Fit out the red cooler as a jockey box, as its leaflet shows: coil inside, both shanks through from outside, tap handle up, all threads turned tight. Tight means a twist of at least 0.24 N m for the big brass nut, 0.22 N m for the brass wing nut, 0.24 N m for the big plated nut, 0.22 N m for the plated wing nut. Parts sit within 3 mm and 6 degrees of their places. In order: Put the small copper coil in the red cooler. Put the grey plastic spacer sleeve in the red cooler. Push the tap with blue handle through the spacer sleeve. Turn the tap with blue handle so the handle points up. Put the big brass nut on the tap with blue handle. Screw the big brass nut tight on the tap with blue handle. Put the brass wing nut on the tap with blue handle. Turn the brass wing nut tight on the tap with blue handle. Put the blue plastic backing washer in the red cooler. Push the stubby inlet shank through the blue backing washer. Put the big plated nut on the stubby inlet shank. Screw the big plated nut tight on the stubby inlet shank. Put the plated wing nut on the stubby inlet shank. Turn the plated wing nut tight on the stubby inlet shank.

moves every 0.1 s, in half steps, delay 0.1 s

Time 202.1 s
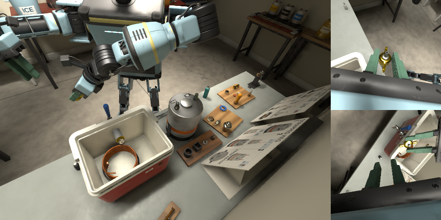C549 R394593357534594498594466494024e333580408 L420610357430571504507501600028e529552381

B509476474
B509478477
B508481480
B506484483
B505488486
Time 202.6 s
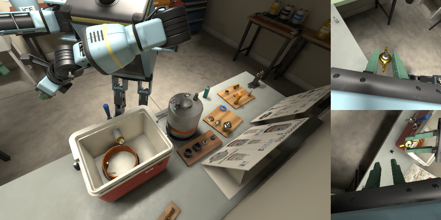C549 R370593360534594495593466485024e315580416 L396610357430571511516501599028e507552371

B504491489
B502493493
B501496496
hold
hold
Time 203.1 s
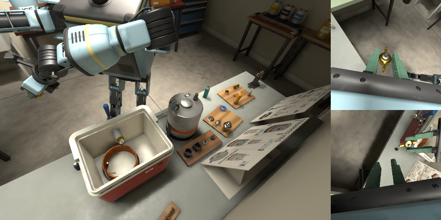C549 R361593361533594494592466482024e308580420 L387610358431571513520501598028e498552368

L504500498497502500500
L514502495490514500500
L526504492480526500500
L542508484468542499500
R504502501500502500532 L554512481458556499500
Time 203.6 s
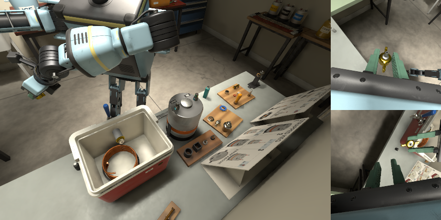C549 R362593361533594494592466482024e308580420 L390610357432572514529509595028e501554367

R519512504502514497500 L561512478454562498500e537530490
R537524508506530492500 L561512478454564498500e534522495
R558538513507550488500 L558512479456566499500
R575548516509564484500 L558510479457566500500
R584556518510570483500 L561512478459566502500
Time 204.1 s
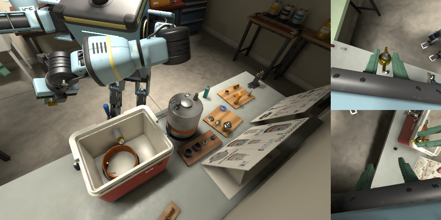C549 R369598363536593489584462461056e307583421 L406613351442579519573541554028e511563364

R587556517510572483500e501514498 L562510477460568503500e530522500
R585556516512572481500e507510490 L562512477462568501500
R584554515513570480500 L560510477463568502500
R583556512512568477500 L558514479466570502500
R583552509512568477500 L557510478468570503500
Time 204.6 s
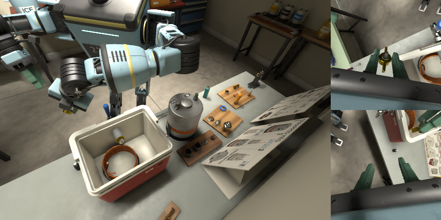C549 R392613368539588473535459416056e308588419 L422617345452585521584551484028e519569364

R584552508513566472500 L558510479470570503500e520514503
R585554506511566468500 L561510478472572504500e518510503
R586554509514566465500 L561510475474574505500e518514503
R585552513513564462500 L560510477475574506500e516514502
R583556519513564462500 L561512478476574505500e518516503
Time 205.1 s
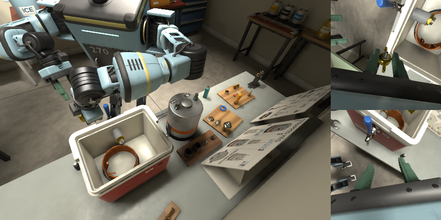C549 R415627370541582459469470410056e319597407 L439619339464590525550541423028e525574364

R579554524512564464500 L561510478478576506500e515512504
R580558520511558466500 L560508477480576507500
R578568509510552470500 L561510475482576507500
R558560489506534482500 L561510475484576508500
R535548476 L562510477486578509500e510508503
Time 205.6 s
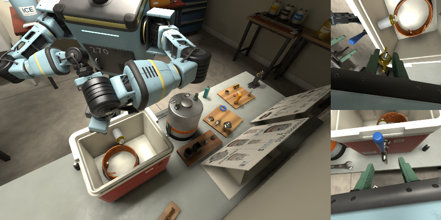C549 R437644374539574446421497439056e342619398 L455622333476593527484524404028e529578365

R513528480500502497500 L561510478487578508500e509500504
R502510491 L558510479488576506500
L549508482491564506500
L536506485494546505500
L519502492496526502500
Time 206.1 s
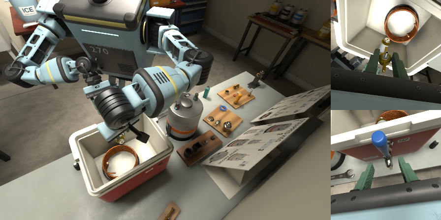C549 R442651371538573444417500444056e346624399 L471625327489595529425511435028e531580366

hold
L500500500
R500500500 L500500500
L500504500
L496524499
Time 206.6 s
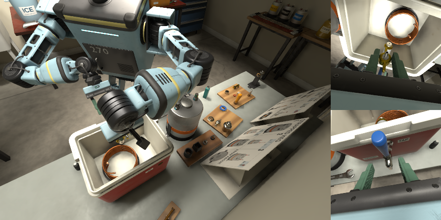C549 R442651371538573444417500444056e346624399 L473625326491596528418509444028e531581366

L494550498502502501500
L492580497e496534495
L492600497502502501500e494540495
L496604499e492546497
L498590499e496540499
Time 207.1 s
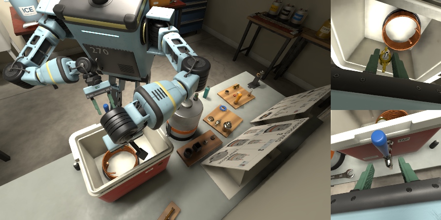C549 R442651371538574444417500444056e346625398 L472642325491595530417510445028e530588365

L500576500e496534499
L500554500
L500526500
hold
L500500500
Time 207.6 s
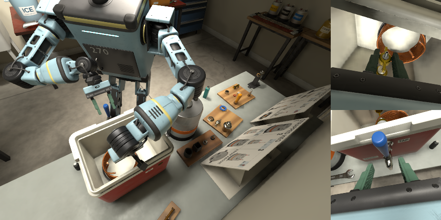C549 R442650371538573444417500444056e346625398 L472659325491595529417509445028e529596365

hold
R500502500500500500490
R500520493499500502500
R501542486498500503500
R503544482
R506532482499500502500
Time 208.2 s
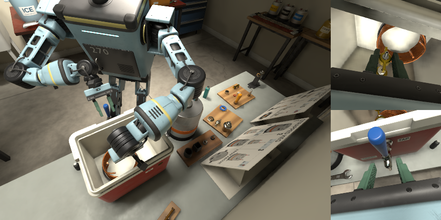C549 R442655370537574443417499444046e346627399 L472659325491595529417509445028e529596365

R509526482
R512522481
R508514489
hold
hold
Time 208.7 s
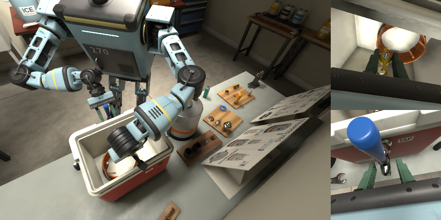C549 R444662365537574443417498444046e348630400 L472659325491595529417509445028e529596365

R500500500500500500460
R500500500500500500460
R500500500500500500460
R500500500500500500473
hold
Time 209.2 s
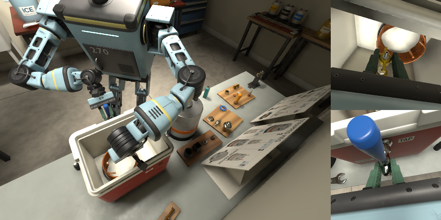C549 R444662365537573443417498444022e348630400 L472659325491595529417509445028e529596365

hold
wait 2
L487494518510502507500
L472490534518502513500
L473494532516500509500
L483500522509500504500
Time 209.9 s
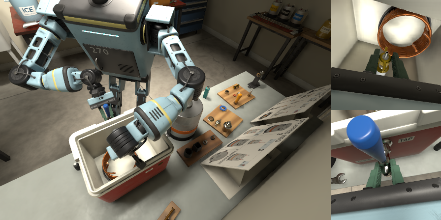C549 R444662365537573443417498444021e348630400 L468658330486592537416509446028e529597365

L488504516
L493506512
L497504508
L498504503
L498504503
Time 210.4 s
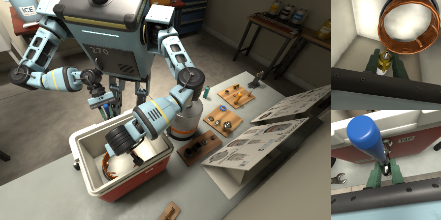C549 R444662365537574443417498444021e348630400 L466659333485591539416509447028e529598365

L496502505
L496500505
L498500503498500503500
L496502502492500514500
L495500504485500524500
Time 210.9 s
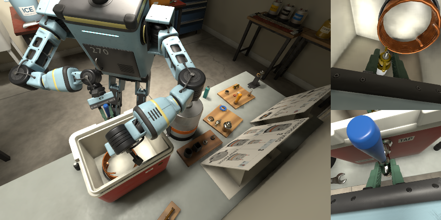C549 R444662365537573443417498444021e348630400 L465660334483591538416507447028e529599365

L496500502488500519500
hold
hold
L497500500
L498500499
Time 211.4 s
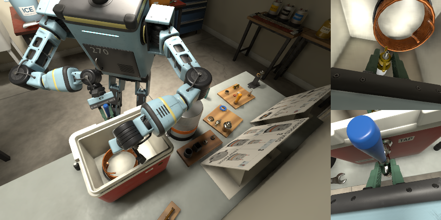C549 R444662365537574443417498444021e348630400 L465660333474591531416495447028e536600368

L501500496
L502500494
hold
hold
L501500496497500500516
L501496498
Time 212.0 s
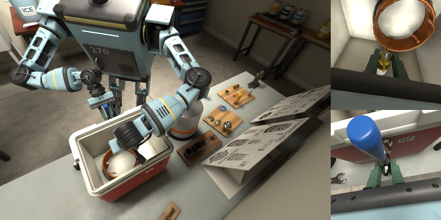C549 R444662365537574443417498444021e348630400 L465660333474591532416495447028e535600368

L500474500500500500500e503480500
L500448503
L501436506
L501442506501500496500
L500460500503496472500
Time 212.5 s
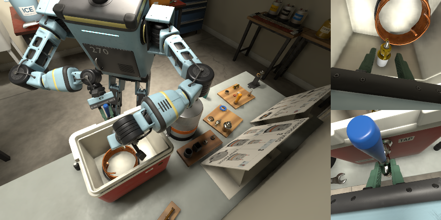C549 R444662365537574443417498444021e348629400 L465651334474591532416494447044e537595368

L500484497506492449460
L498500499504494461460
L500506500501498486461
hold
L503502500500500500500
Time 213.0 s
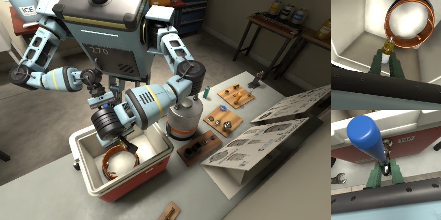C549 R444662365537573443417498444021e348629400 L465646334496594534419517444010e527590364

hold
hold
hold
hold
L480504490e476494492
L462510477
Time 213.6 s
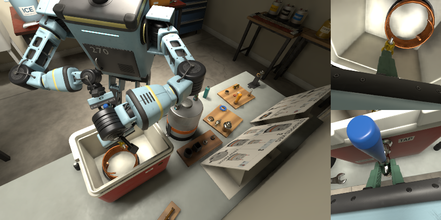C549 R444662365537573443417498444021e348629400 L466646334496594534419517444000e527590364

L456516472
L465524476
L482536487
L500544497
L514524508
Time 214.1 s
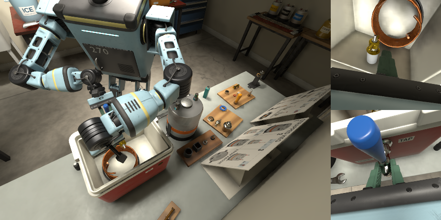C549 R444662365537574443417498444021e348629400 L457652328496594534419517444000e516593361

L521496516
L532480524496500505500
L542482531494500508500
L548496533493500512500e586494529
L546512532491502516500e582500534
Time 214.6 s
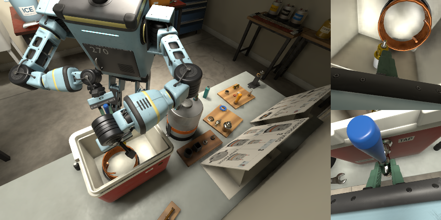C549 R444662365537573443417498444021e348629400 L464652333494595531419513443000e527593364

L535534524492502514500
L522550514493502512500
L511554506497500508500
L504538501498500503500
L500506500500500500500
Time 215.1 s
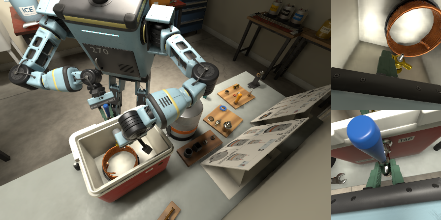C549 R444662365537573443417498444021e348629400 L472661338483595524417499444000e542597371

L499476502504500495500
L499448502507500490500
L494436501510500487500
L478440489509498484500e455466474
L461456476509498484500e429470465
